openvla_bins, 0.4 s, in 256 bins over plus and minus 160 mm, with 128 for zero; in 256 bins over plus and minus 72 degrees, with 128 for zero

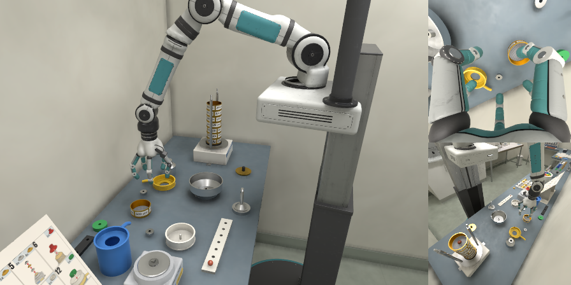R -241 119 1176, 0 91 41, -97 -10 21, 103, tips 0 -60 146, 56 -18 147, 35 48 146, -35 48 146, -56 -18 146. Base. Camera 749, 1 -91 -41

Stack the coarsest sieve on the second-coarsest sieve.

97 174 115 128 128 128 166 128 128 128 128 128 128 128 128 128 128 128 128 128 128 128 128 128 128
